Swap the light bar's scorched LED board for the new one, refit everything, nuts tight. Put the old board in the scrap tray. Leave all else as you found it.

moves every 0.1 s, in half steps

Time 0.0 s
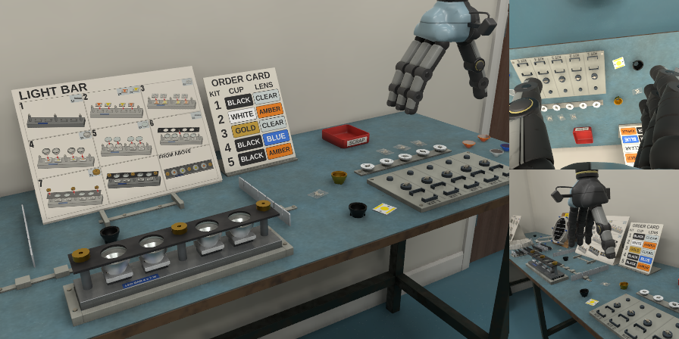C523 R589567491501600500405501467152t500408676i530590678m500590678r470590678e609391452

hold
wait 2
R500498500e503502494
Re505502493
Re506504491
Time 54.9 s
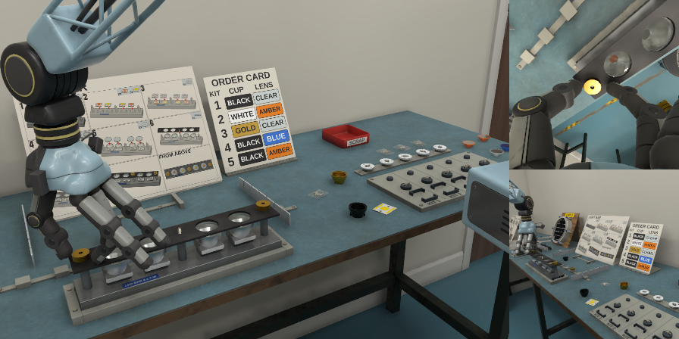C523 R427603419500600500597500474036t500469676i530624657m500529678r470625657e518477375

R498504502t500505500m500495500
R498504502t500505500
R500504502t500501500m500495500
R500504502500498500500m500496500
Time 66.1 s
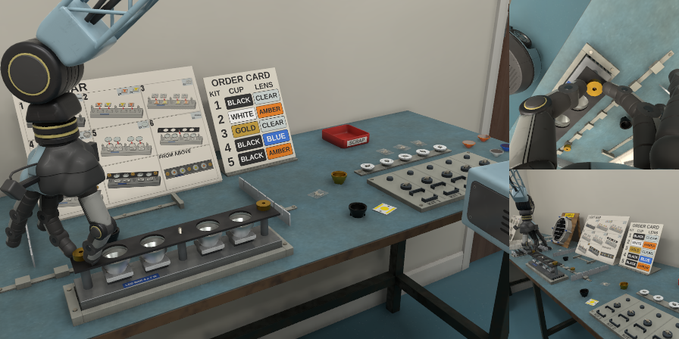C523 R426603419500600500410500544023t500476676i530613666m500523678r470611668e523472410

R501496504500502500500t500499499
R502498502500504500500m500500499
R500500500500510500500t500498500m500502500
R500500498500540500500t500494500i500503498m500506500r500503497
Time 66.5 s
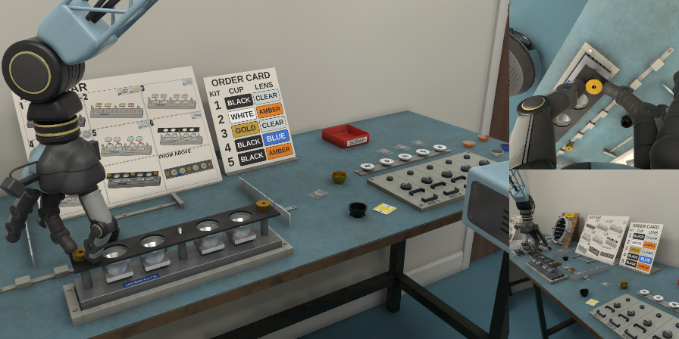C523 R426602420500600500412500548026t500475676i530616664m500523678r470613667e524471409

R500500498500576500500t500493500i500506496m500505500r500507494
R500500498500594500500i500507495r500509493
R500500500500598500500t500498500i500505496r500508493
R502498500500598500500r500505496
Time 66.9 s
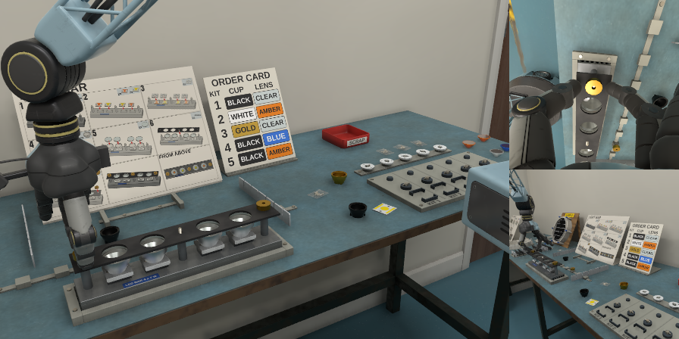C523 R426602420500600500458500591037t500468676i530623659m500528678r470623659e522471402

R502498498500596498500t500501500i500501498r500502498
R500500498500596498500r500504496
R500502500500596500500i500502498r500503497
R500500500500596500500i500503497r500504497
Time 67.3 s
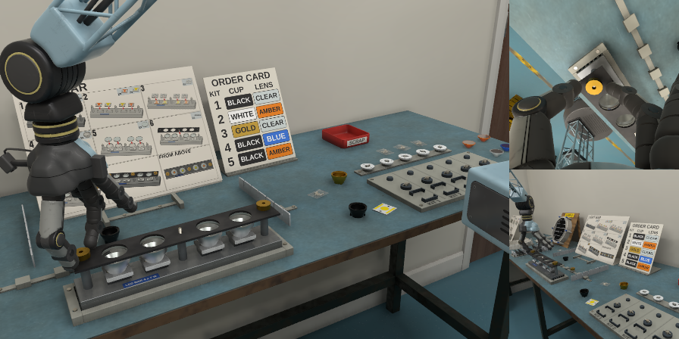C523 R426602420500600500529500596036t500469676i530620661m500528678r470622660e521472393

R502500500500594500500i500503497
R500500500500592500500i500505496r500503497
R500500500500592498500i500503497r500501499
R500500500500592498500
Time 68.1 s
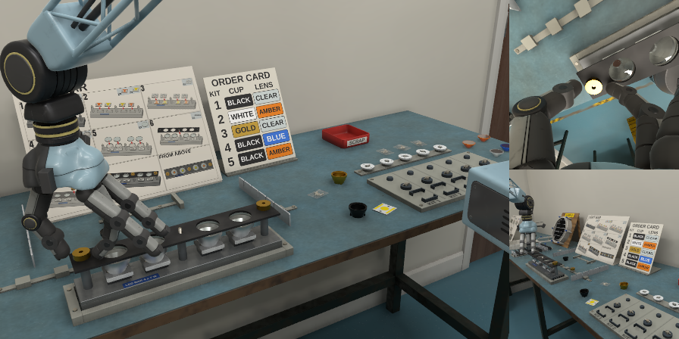C523 R426602419500600500599500487036t500469676i530624658m500528678r470625657e518477378

R500500500500534498500
hold
hold
hold
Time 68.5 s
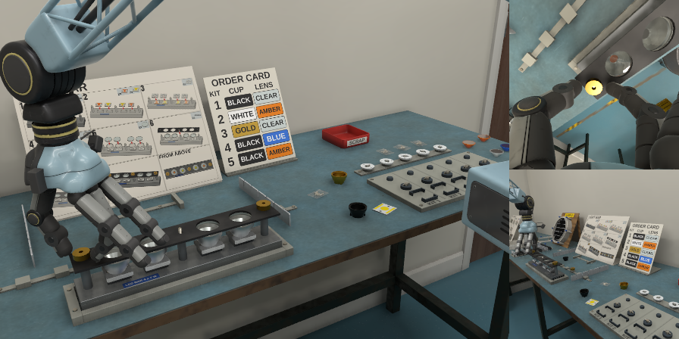C523 R426602419501600500596500472036t500469676i530625657m500528678r470625657e518478376

R502502500t500503500m500497500
R502504500t500505500m500495500
hold
Rt500500501m500495500
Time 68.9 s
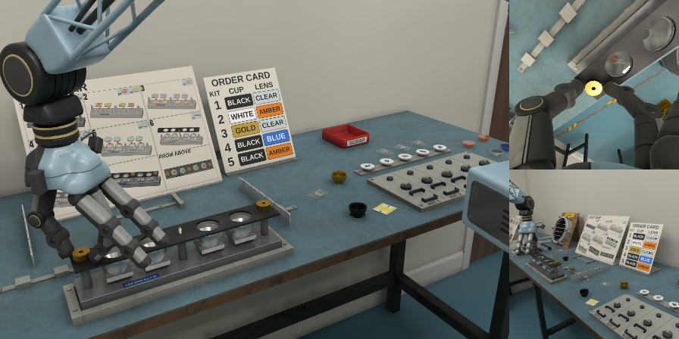C523 R426603419501600500596500473029t500472676i530625657m500524678r470625657e518478376

Rt500499500m500495500
R500502500500498502500
R500502500500496502500t500506498i500498501m500494498r500498502
R500502500500490500500t500512496i500495505m500487495r500493506
R500500502500458500500t500516495i500493506m500481492r500493506
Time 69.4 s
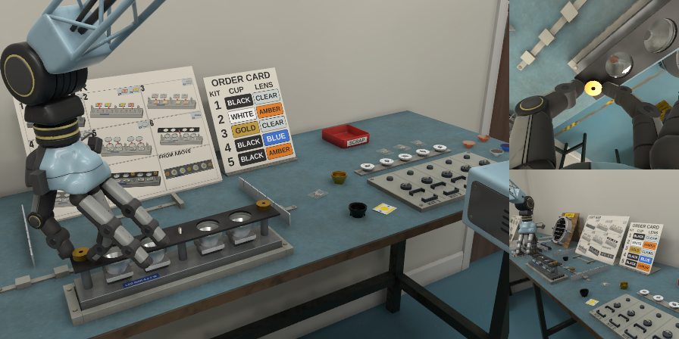C523 R426603419500600500597500476024t500473676i530623659m500520677r470623658e518478376

R500500502500426500500i500492506m500482493r500492506
R500498502500410502500i500492506r500492506
R500498502500406502500i500492506r500492506
R500498502500406502500i500492505m500482494r500492505
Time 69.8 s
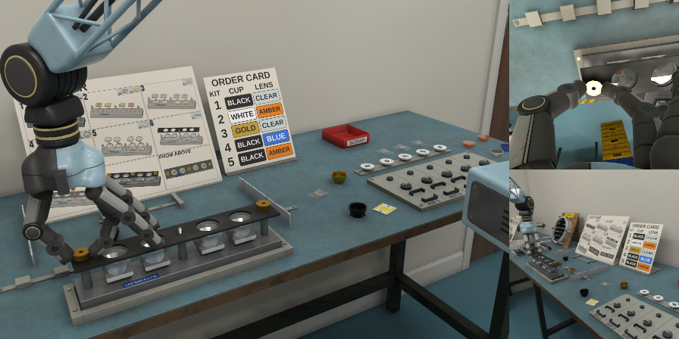C523 R427603419500600500593500537020t500477675i530613666m500520676r470613666e519475383

R500498502500406500500i500492505r500492505
R500498502500404500500i500492505m500483494r500492505
R498498500500404502500i500492505r500492505
R498498500500404502500i500492505m500482493r500492505
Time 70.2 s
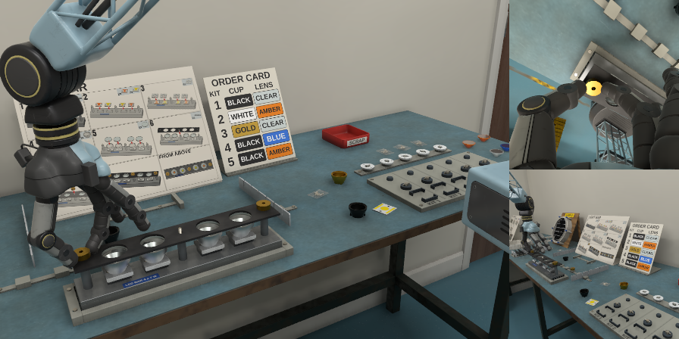C523 R426603420500600500546500589020t500476675i530604672m500520677r470604672e520473391

R500498500500404500500
R506498499500402500500
R514498502500402498500i500499500m500486494r500499500
R521500506501402496500t500515495m500488495
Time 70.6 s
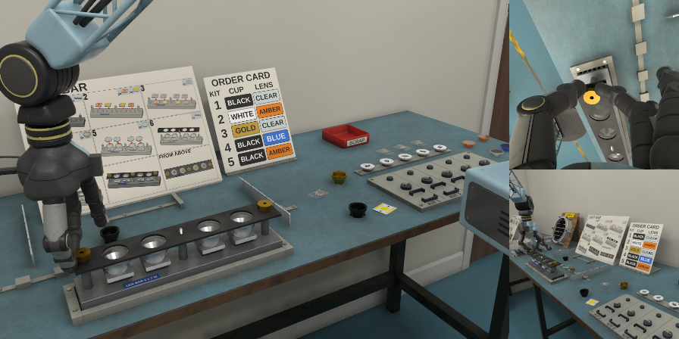C523 R423603418498600500477499597010t500476675i530598675m500510673r470598675e522472399

R530498513501400496500t500514496m500491497
R537496522500400498500i500498501m500495499r500498501
R542492531502404498500t500494503i500520487m500516507r500520487e500510538
R543492537503438496500t500492504e491522521
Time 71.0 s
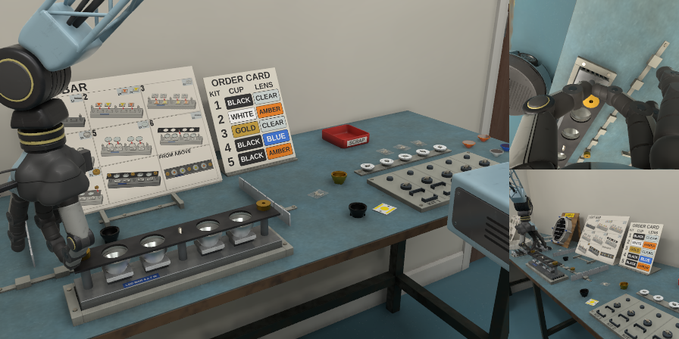C523 R423603417499600500419500559000t500485673i530601674m500506673r470601674e526467408

R528496525t500491504e475536502
R517502519500496498500t500494502i500512491m500507502r500512491
R500508502i500508494r500508493
Rt500501500i500507495m500499500r500506495
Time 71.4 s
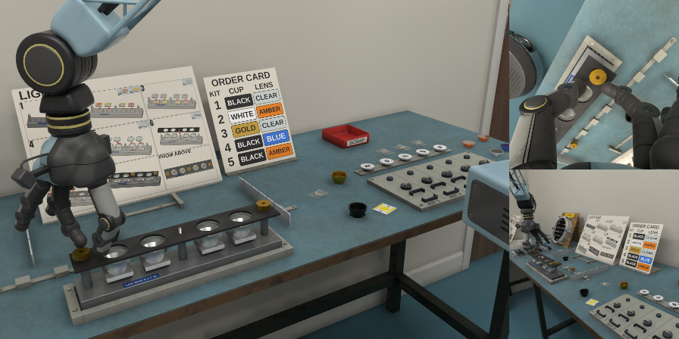C523 R430600422499600499413499550023t500475677i530622660m500521678r470621660e525469410

R473522481t500503499m500498500
Rr500502499
Rt500504499
R506500503t500505499
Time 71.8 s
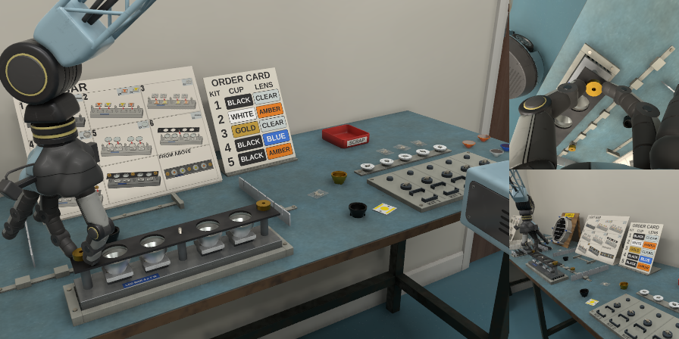C523 R426603419500600500413500550023t500476677i530623658m500522679r470626656e523471409

R500502502t500504499m500497499
R500502502t500504499m500495498
R502498500
hold
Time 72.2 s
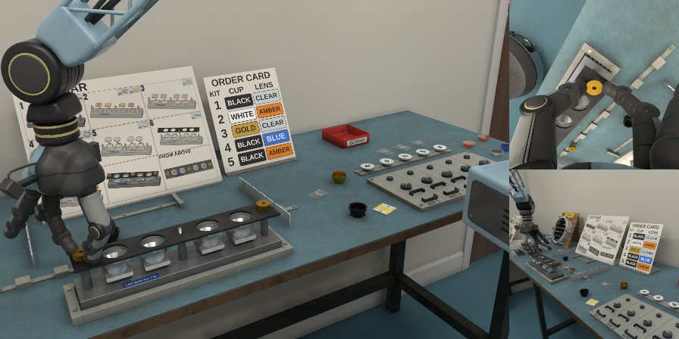C523 R426603420500600500413500550021t500477676i530623658m500522679r470625657e523472409

R500500500t500505498m500495498
Rm500494498
hold
Rt500504498m500495498
R500498500t500500498m500499498
R500496500t500495498m500503498
Rt500493499m500505499
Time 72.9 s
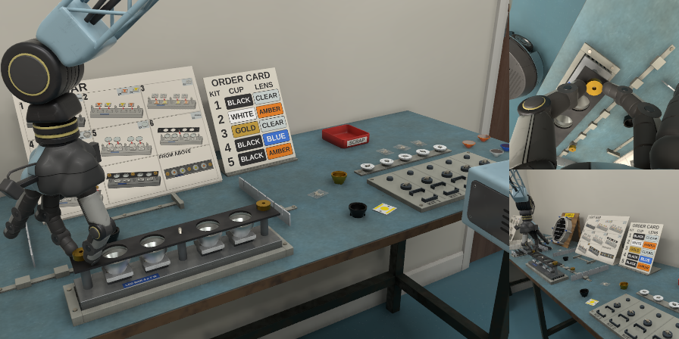C523 R426603420500600500413500550023t500476675i530623658m500522677r470625657e523471409

R500496500t500493500m500506500
R500498500500502500500t500495501
R500500500500506500500m500503501
R500500500500532500500t500499501
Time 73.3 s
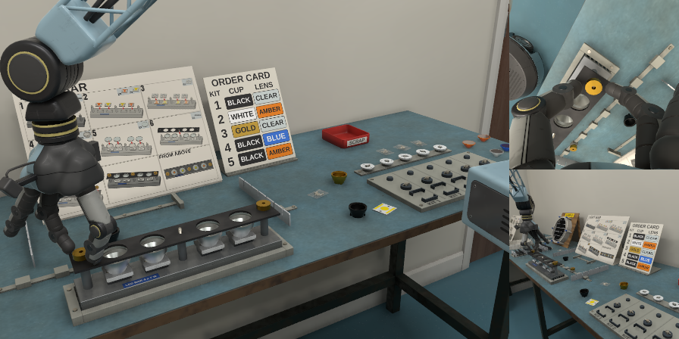C523 R426602420500600500414500552035t500470675i530623658m500528677r470625657e523471409

R502500500500568500500
R502498500500590500500
R502498500500594500500
R500500500500594498500
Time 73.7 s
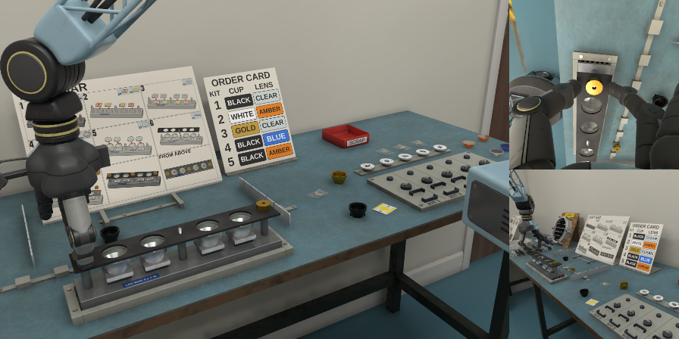C523 R426602420500600500458500591036t500469676i530623658m500529678r470625657e522471402

R500500498500594498500
R500500500500594500500
R502500500500594500500
R502500500500594500500
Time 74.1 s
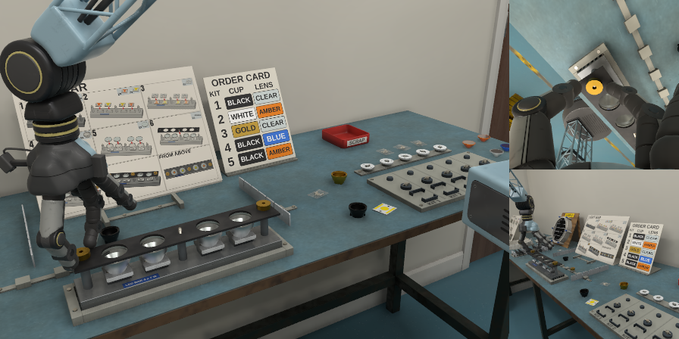C523 R426602419500600499527501596036t500469676i530623658m500529678r470625657e521472394

R500502498500592500500
R500500500500592498500
R500500502500594498500
R500500500502594500500
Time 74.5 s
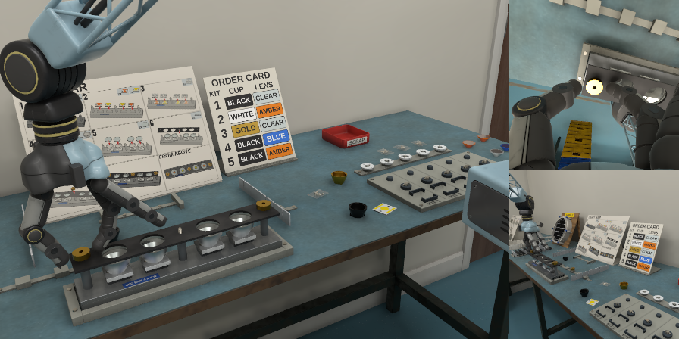C523 R426602419500600499583500555036t500469676i530623658m500529678r470625657e519474386

R502500498502594500500
R502500500500594500500
R500500502500594498500
R500500500500568498500
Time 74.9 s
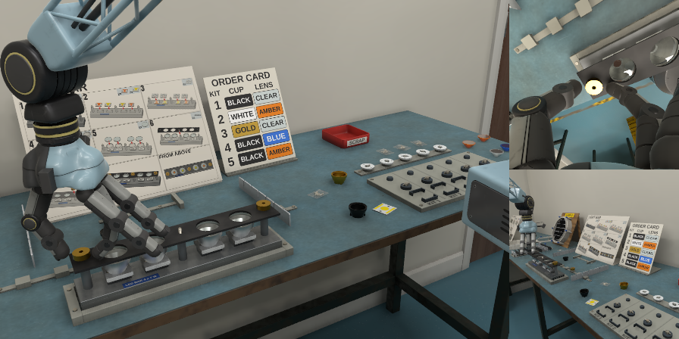C523 R426602419500600500599500488036t500469676i530623658m500529678r470625657e518477378

R500500498500530500500
hold
hold
hold
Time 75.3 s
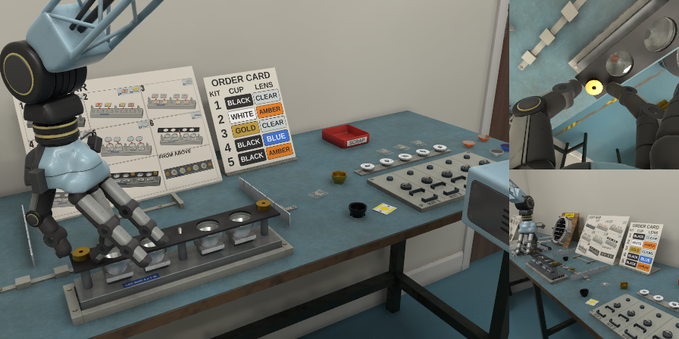C523 R426602419500600500597500474036t500469676i530623658m500529678r470625657e518477376

R502500500t500504500m500496500
R502502500t500505500m500495500
hold
R500502500t500505500m500495500
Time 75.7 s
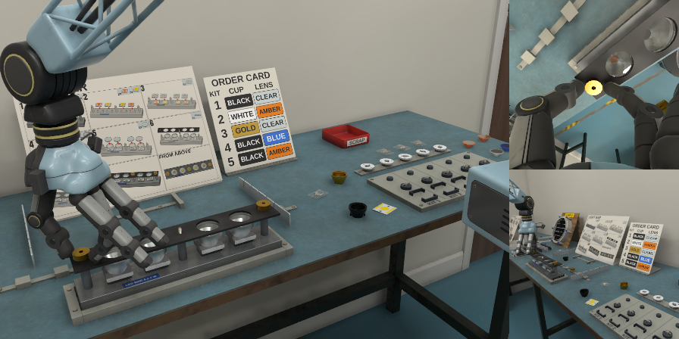C523 R426603419500600500597500475028t500473676i530623658m500524678r470625657e518477376

Rt500505500m500495500
R502502500500498500500t500501500m500499500
R502502500500496500500t500504498i500500499m500494498r500498501
R502502500500490500500t500506498i500497502m500492497r500495504
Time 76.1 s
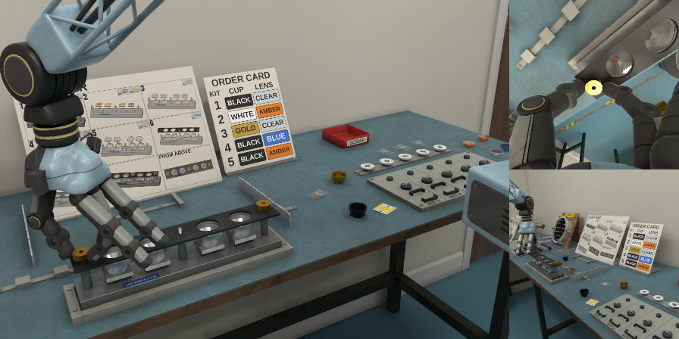C523 R426603419500600500597500477023t500475676i530621660m500521677r470623658e518477376

R500500502500458500500i500495504m500491497r500494505
R500498502500426500500t500508498i500497503m500490497r500492506
R500498502500410500500t500508498i500499501m500489497r500492506
R500498500500408502500t500509497i500499500m500487496r500492506
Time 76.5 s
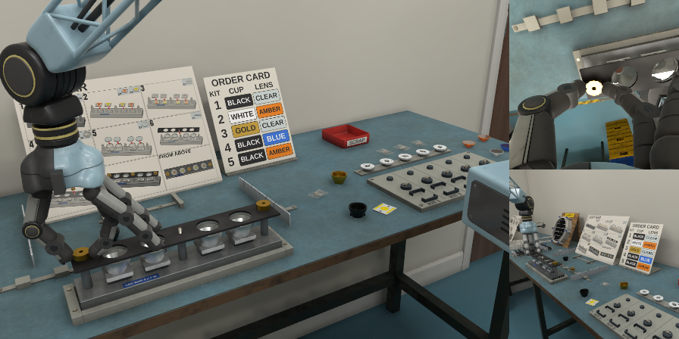C523 R426603419500600500595500531021t500477675i530615665m500521677r470615665e519476382

R500498500500408502500t500509497i500498502m500486495r500492505
R500498500500406502500t500510497i500497502m500484495r500492505
R500498502500404500500i500493504m500483494r500492505
R500498500500404500500t500511496i500494504m500482493r500492504
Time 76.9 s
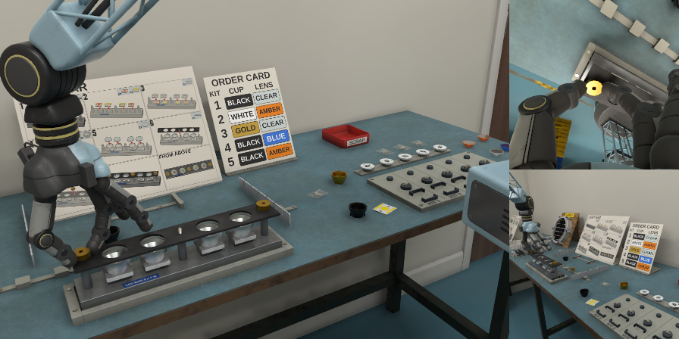C523 R427603419501600500552499585020t500477676i530609669m500520677r470605671e520473390

R500498500500404502500t500512496i500493504m500480493r500492504
R500498500498404502500t500513495i500492504r500492504
R506498501500404498500
R514500502500402498500i500493504m500484493r500496502
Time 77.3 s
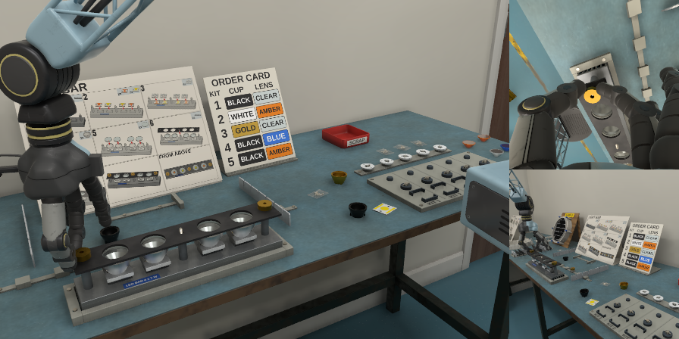C523 R423603418498600500484500599012t500476676i530601673m500511675r470597675e521472398

R521500506501400496500t500503500i500509495m500507503r500513493
R530498515501400496500t500502500i500521487m500512504r500523486
R537496522503402496500t500498502i500519488m500515506r500522486
R542494529502404498500i500515489m500505502r500517487
